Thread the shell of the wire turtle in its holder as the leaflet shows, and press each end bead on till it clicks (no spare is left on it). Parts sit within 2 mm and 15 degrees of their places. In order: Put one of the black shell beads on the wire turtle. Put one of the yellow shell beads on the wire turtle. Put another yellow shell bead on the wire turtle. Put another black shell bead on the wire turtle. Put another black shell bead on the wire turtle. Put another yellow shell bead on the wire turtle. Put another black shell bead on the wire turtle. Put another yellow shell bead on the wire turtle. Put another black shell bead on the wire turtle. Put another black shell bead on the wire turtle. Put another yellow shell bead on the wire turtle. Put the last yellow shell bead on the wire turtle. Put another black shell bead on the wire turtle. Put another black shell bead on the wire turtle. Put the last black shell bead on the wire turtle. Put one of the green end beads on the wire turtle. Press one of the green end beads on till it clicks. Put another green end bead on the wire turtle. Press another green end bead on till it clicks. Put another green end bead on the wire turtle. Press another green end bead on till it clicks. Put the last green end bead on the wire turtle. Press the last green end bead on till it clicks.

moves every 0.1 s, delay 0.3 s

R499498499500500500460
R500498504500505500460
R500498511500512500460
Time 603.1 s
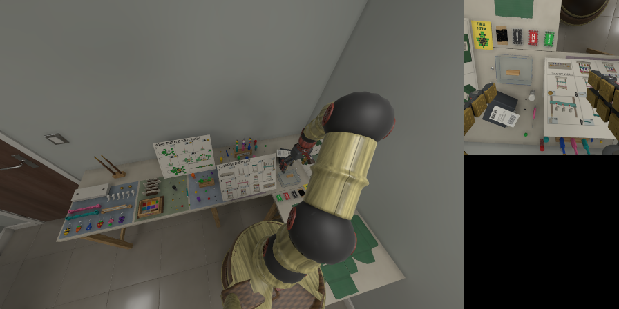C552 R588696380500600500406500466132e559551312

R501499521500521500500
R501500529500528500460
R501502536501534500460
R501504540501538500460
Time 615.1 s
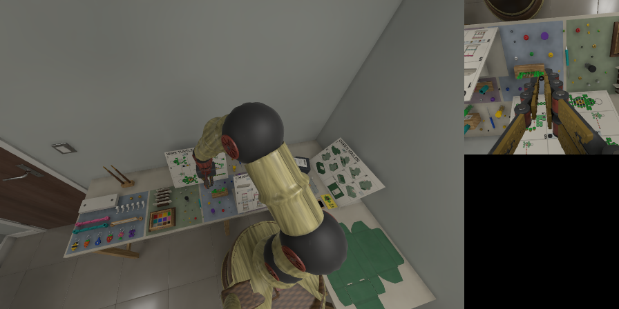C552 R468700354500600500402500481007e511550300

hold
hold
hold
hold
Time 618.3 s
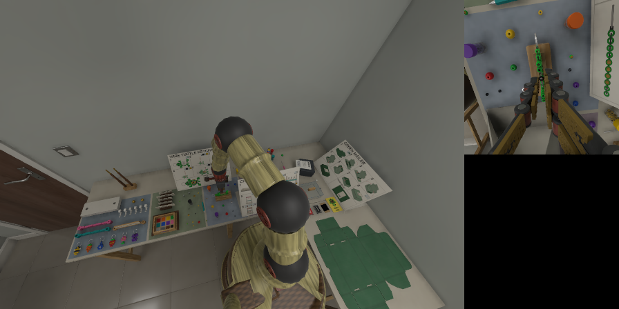C552 R481748367500600500486500599007e501581332

R502512499
R502513498
R501508498
R501506497
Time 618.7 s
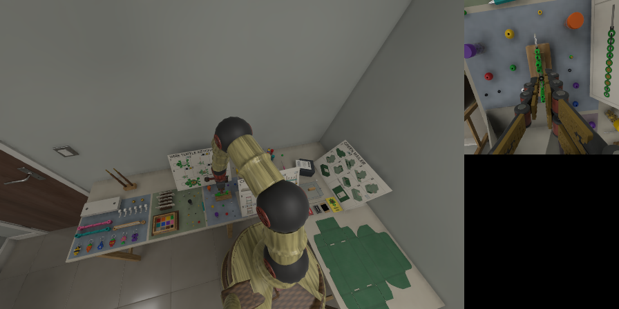C552 R481749367500600500486500599007e501582332

R501505498
R501503499
hold
hold
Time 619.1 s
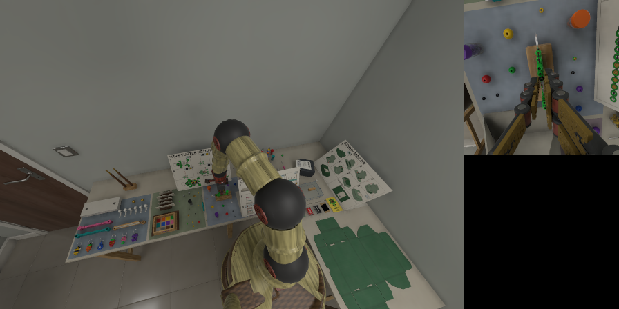C552 R481754366500600500486500599007e500586334

hold
R501498499500500500508
hold
hold
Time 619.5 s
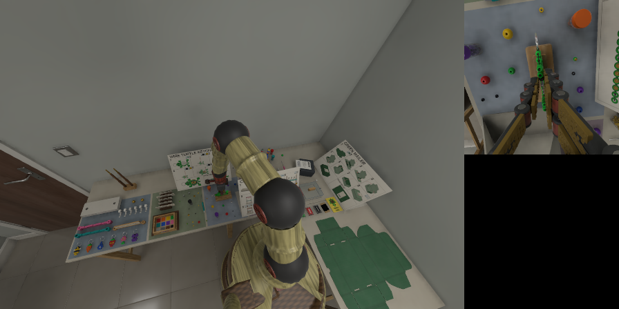C552 R481754366500600500486500599007e499587334

hold
hold
hold
R502497500
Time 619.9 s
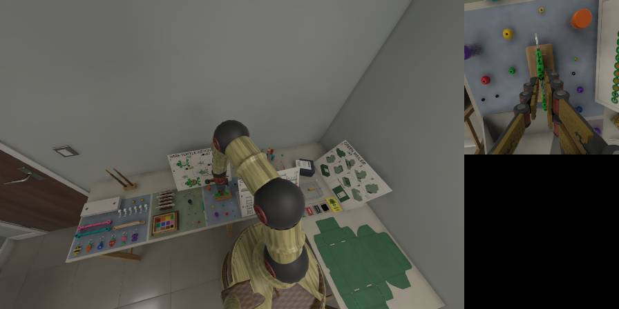C552 R481754366500600500486500599011e499587334

R502488500
R499479499
R485476498500499501500
R471482496500497500500
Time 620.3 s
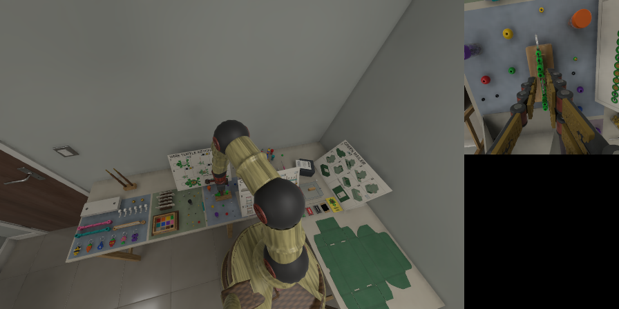C552 R481754366500600500486500599016e499587334

R457494496500496500500
R453508495500495500500
R457524495500496500500
R466534497500497501500
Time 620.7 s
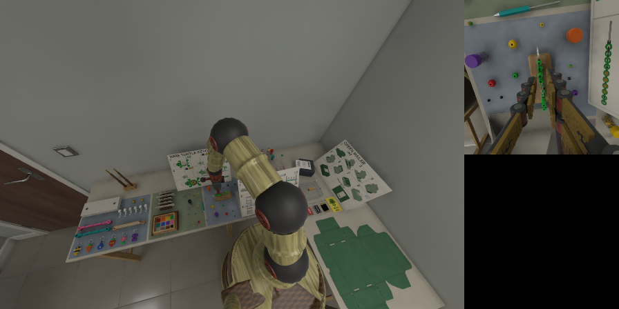C552 R473746366500600500483500599016e497581330

R479539497500498501500
R489537498
R496529498
R500519499
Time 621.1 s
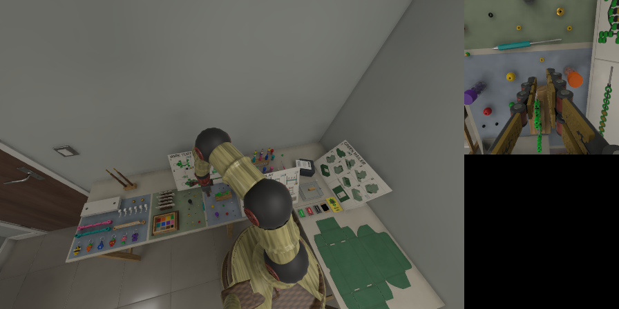C552 R457757364501600500479500598016e486590330

R501509499
hold
hold
hold
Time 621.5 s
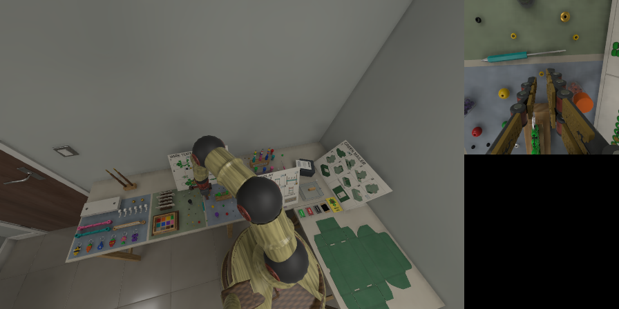C552 R455768364500600500478500598016e481601332

hold
hold
R502498501
hold
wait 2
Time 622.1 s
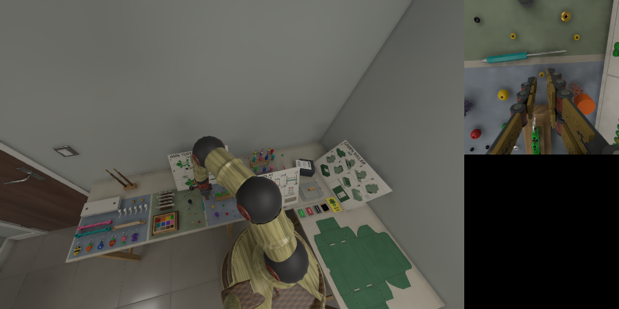C552 R455769364500600500478500598016e481602333

R501506499
R501513498
R502514498
R501508499
R501502500
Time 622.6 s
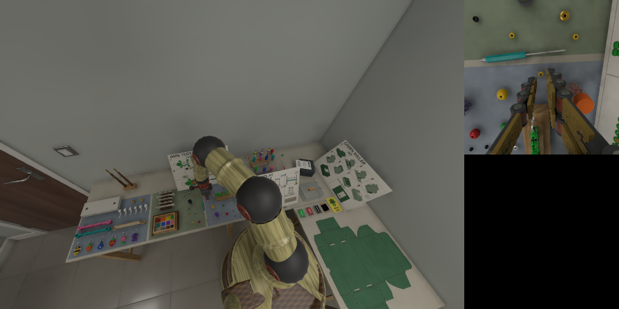C552 R455769364500600500478500598016e481603333

R501501499
hold
hold
R501501499500500500492
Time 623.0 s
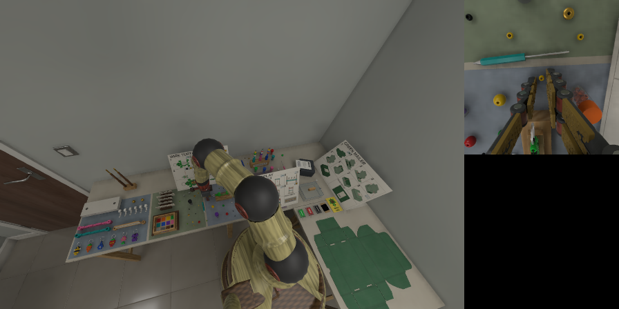C552 R455773364500600500478500598016e480606334

hold
hold
hold
hold
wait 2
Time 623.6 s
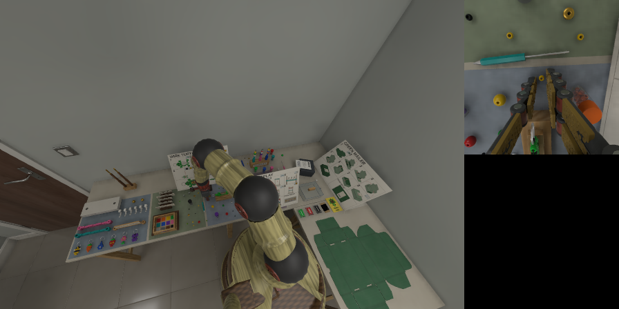C552 R455773364500600500478500598016e479607334

hold
R502500499500500501497
hold
hold
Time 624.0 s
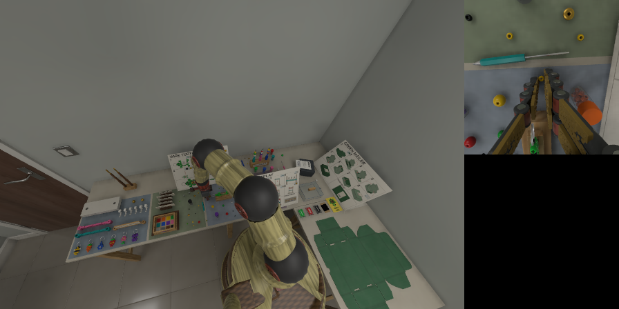C552 R455774364500600500478500598008e480607334

hold
R502490499
R503478499
R504463500500500500500
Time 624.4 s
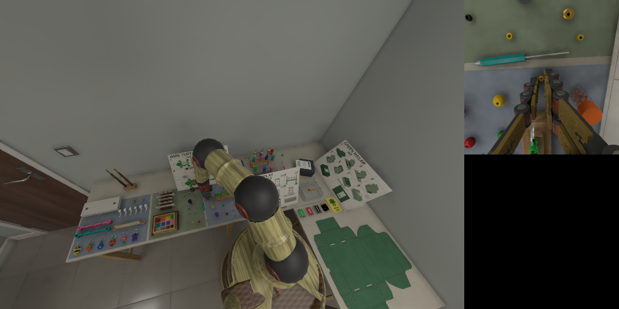C552 R455774364499600500478500598008e480607334

R509455500
R517450501500501500500
R527452502500503500500
R536465504499504500500
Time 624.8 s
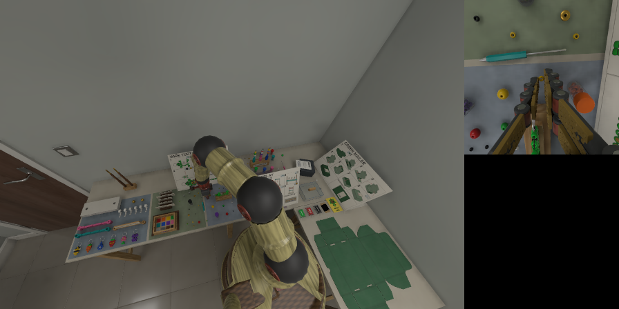C552 R456766363499600500478500598008e482600332

R542480505499504499500
R543495505499504499500
R538501504500503499500
R529504502500503499500
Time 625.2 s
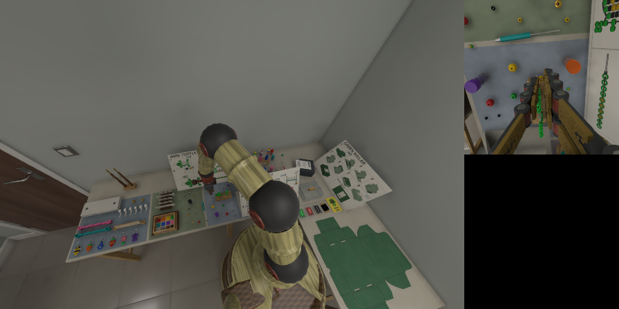C552 R465749365499600501481499598008e492584329

R519502501
R509500500
hold
hold
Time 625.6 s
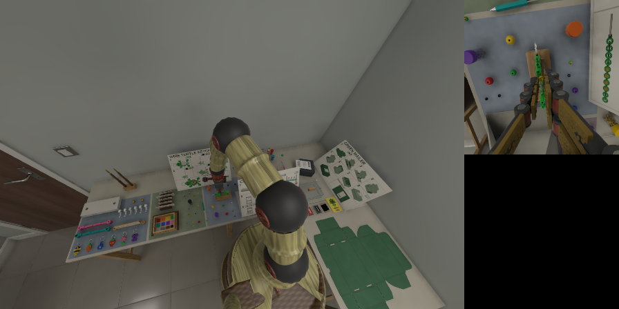C552 R479748367499600500486500599008e499582332

R503500499
R504503499
R503505499
R501505500
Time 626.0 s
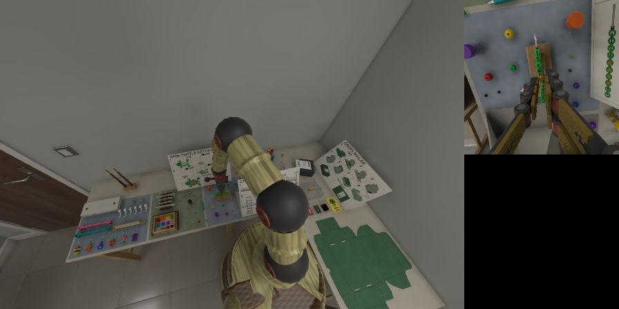C552 R481749367500600500486500599008e501582333

R501505498
R501506497
R501506497
R501506499
